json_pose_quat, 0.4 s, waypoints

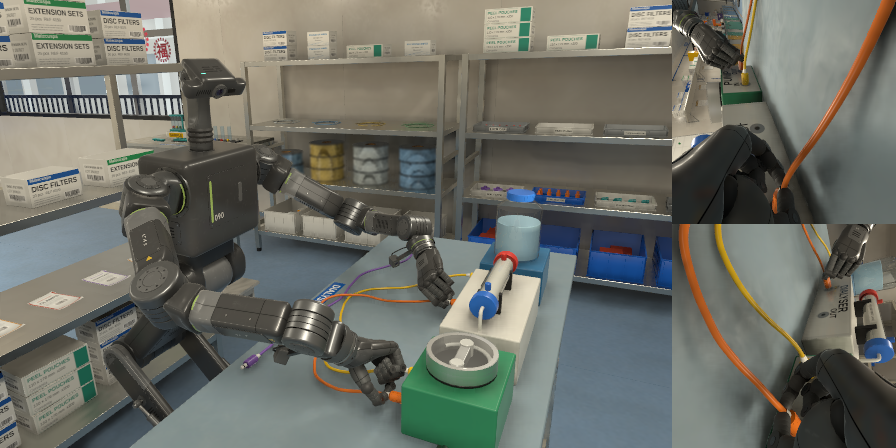R 666 -319 28, 55 -1 -83, 2 100 0, 0, tips 19 37 106, 20 52 107, 7 45 62, -10 43 56, -22 42 51. L 667 67 30, 74 -1 -67, 2 100 0, 0, tips 19 -37 105, 19 -52 107, 7 -45 63, -10 -43 56, -22 -41 51. Base. Camera 941 -1022 590, -45 84 -31, 89 46 -3
{"right": {"position": [0.666, -0.319, 0.028], "rotation": [0.289, 0.009, 0.957, -0.002], "gripper": 0.000, "thumb": [0.019, 0.037, 0.106], "index": [0.020, 0.052, 0.107], "middle": [0.007, 0.045, 0.062], "ring": [-0.010, 0.043, 0.056], "little": [-0.022, 0.042, 0.051]}, "left": {"position": [0.667, 0.067, 0.030], "rotation": [0.405, 0.009, 0.914, -0.004], "gripper": 0.000, "thumb": [0.019, -0.037, 0.105], "index": [0.019, -0.052, 0.107], "middle": [0.007, -0.045, 0.063], "ring": [-0.010, -0.043, 0.056], "little": [-0.022, -0.041, 0.051]}, "base": [0.000, 0.000, 0.000]}

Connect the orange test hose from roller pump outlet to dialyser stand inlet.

{"right": {"position": [0.678, -0.317, 0.028], "rotation": [0.289, 0.011, 0.957, 0.001], "thumb": [0.019, 0.047, 0.101], "index": [0.021, 0.042, 0.102], "middle": [0.007, 0.044, 0.063], "ring": [-0.010, 0.043, 0.057], "little": [-0.021, 0.041, 0.051]}, "left": {"position": [0.679, 0.069, 0.030], "rotation": [0.407, 0.009, 0.913, -0.004], "thumb": [0.019, -0.047, 0.101], "index": [0.021, -0.044, 0.102], "ring": [-0.011, -0.042, 0.056], "little": [-0.021, -0.041, 0.052]}}
